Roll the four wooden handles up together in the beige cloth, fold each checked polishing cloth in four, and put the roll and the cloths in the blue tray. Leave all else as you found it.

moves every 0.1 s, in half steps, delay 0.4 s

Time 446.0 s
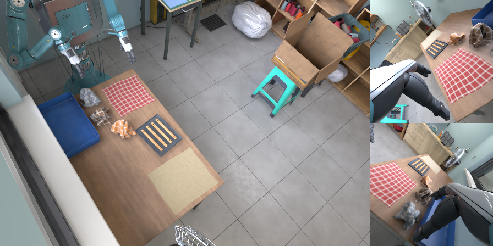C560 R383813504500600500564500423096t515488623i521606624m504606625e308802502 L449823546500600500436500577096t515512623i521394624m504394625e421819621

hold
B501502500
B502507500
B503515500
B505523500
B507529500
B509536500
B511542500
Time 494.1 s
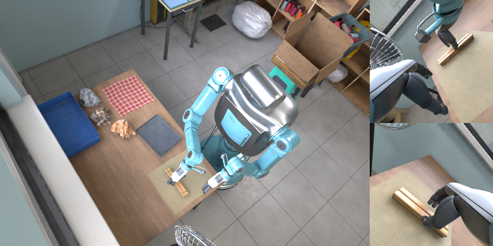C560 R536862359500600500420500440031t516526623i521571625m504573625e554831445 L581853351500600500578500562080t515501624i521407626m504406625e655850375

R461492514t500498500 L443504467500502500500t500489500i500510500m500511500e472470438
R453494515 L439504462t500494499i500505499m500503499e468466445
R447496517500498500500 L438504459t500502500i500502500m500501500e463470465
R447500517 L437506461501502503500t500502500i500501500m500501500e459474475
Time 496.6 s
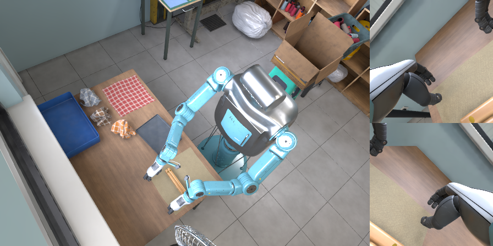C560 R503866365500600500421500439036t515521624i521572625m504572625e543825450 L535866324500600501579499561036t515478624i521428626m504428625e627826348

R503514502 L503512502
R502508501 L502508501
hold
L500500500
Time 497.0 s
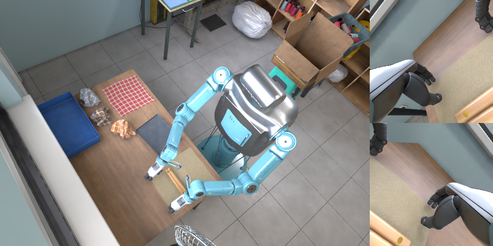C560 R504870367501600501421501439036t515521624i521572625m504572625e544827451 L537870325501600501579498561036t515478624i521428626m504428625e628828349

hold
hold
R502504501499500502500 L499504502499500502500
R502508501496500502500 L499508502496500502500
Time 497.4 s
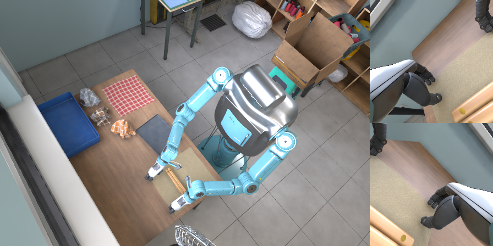C560 R505871367501600501421501439036t515521624i521572625m504572625e544827451 L537871325501600501579498561036t515478624i521428626m504428625e628828349

R503510502496500502500 L501510503495500504500
R503512502498500503500 L502512501
L502512501499500502500
R499510502
R499510502
Rt501499501 L501510498
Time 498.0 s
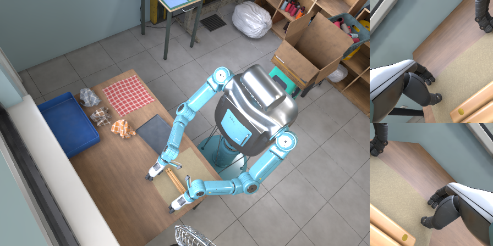C560 R505871367499600499421499439035t515522624i521572625m504572625e545828453 L537871325499600498579502561036t515478624i521428626m504428625e629829350

hold
R500508500t501499501
hold
hold
Rt501498500 L503510499501500498500t501500501
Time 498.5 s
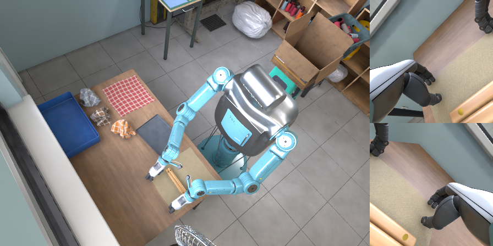C560 R505871367499600499421498439035t515522625i521572625m504572625e545828453 L537871325498600498579502561036t515479624i521428626m504428625e629830350

R499508502501502498500 L503508499502500497500
R499508502502502497500t502498500 L503508499502500497500t501501501
R500508500505500496500 L501510498503498495500
R500508500504500498500
L503510499
Rt499500500 L503510499501500498500i500499500
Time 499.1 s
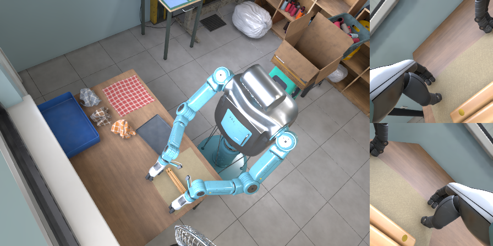C560 R505871367500600499420499439035t515522624i521572625m504572625e544828452 L537871325500600499580501561035t515478625i521428626m504428625e629829349

hold
Lt500500499
hold
Rt499501500 Li500499500
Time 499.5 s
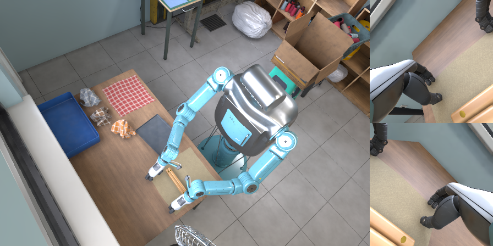C560 R505871367501600500420501439036t516521624i521572625m504572625e544827452 L537871325501600500579499561036t516479625i521428625m504428625e628829349

R501508503t499505500i500496500m500496500 L504510500t499495500i500505500m500505500
R504508505 L506510501t499496500
R506508506t500505500m500496500 L508510503t500496500m500505500
R506508506t500505500i500496500m500496500 L510510504t500496500i500505500m500505500
R504510505t500504500i500496500m500496500 L510510504i500505500m500505500
R504510505t500504500i500496500m500496500 L509510505t500496500i500505500m500505500
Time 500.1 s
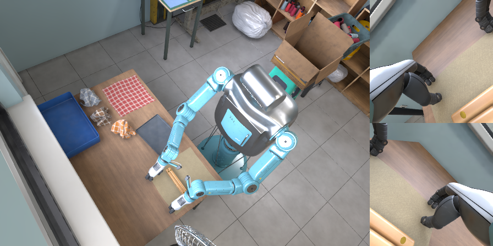C560 R505871367501600500420501439031t515524624i521570625m504569625e544828452 L537871325500600500579500561030t515475624i521430625m504431625e628829349

R506510506t500505500i500496500m500496500 L509510505t500496500i500506500m500505500
R506508506i500496500m500496500 L509512505501500498500t500496500i500506500m500505500
R506508506t500504500i500496500m500496500 L509512505t500496500i500506500m500505500
R506510506t500504500i500496500m500496500 L509510505t500496500i500506500m500505500
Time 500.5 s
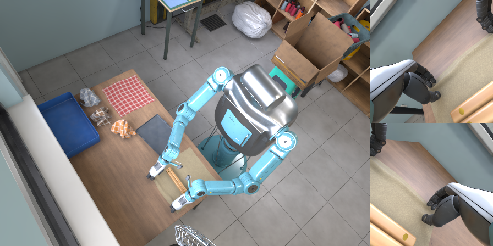C560 R506871368501600500421501439022t515528624i521566625m504565625e545828453 L538871326500600500579500561020t515471624i521435626m504437625e630830349

R506510506t500504500i500496500m500496500 L510510504t500496500i500506500m500505500
R506510506t500504500i500496500m500496500 L508510503t500496500i500507500m500505500
R504510505t500504500i500496500m500496500 L506510501t500496500i500507499m500505500
R502508504t500504500i500496500m500496500 L506512501t500496500i500507499m500505500
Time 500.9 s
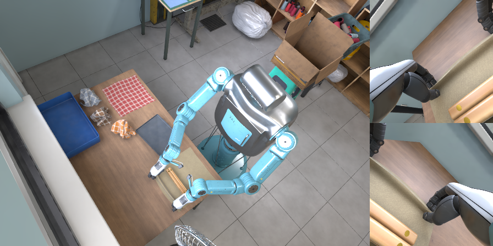C560 R507871369501600500420501439011t515534624i521561625m504560625e545829454 L539871327500600500579500561009t515467624i521441626m504443625e631831349

Rt500504500i500496500m500496500 Lt500496500i500506499m500505500
R501510503t500504500i500496500m500496500 Lt500495500i500505499m500504500
Rt500505500i500495500m500495500 L503510499t500498500i499503499m500501500
R499510502t500506500i500495500m500495500 Lt500488496i498510496m500504498
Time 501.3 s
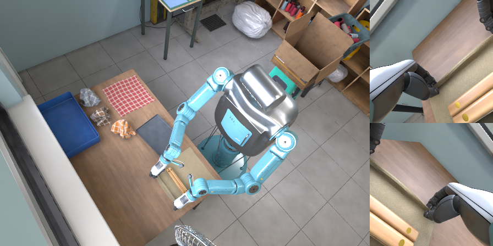C560 R508871369501600500420501439002t515538624i521556625m504555625e545830455 L540871328500600500579500561000t516462624i521449626m504450625e632831349

R499510502t500503500i500494499m500495500 Lt502478491i498517493m500507496
Rt500512496i499491497m500497498 Lt503472487i498521490m501510495
Rt501523491i498484493m501493496
Rt503532486i498479490m501491494 L504510498m502508495
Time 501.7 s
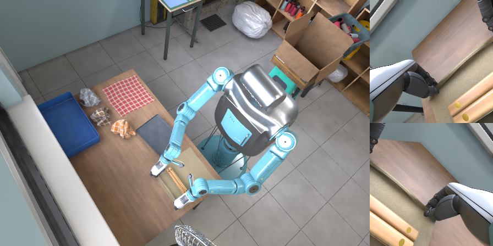C560 R508871369501600500420501439000t516540626i521554626m504550626e545830455 L540871328500600501579499561000t515462625i521449626m504452626e632831349

Rm501491495
hold
hold
hold
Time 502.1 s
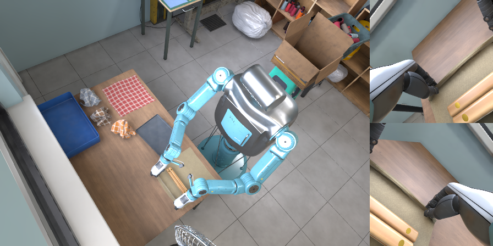C560 R508871369501600500420501439000t514540626i519554626m504548625e545830455 L540871328500600501579499561000t515461625i521449626m505453625e632831349

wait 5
R501506503498500503500 L502506501498500503500
R502502504496500507500 L503502502494500506500
R504500505495500509500 L505498503493500507500
R504496505492500509500 L505496503492500509500
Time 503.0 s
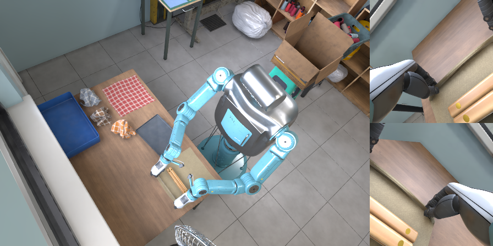C560 R508871369501600500420501439000t516540626i521553626m504548625e545830455 L540871328500600501579499561000t516461625i521449626m508453625e632831349

R503492507491500511500 L505492503491500511500
R505490508493500512500 L507490504491500511500
R507490507492500514500 L509490505490500513500
R507490507490500513500 L509490505490500513500
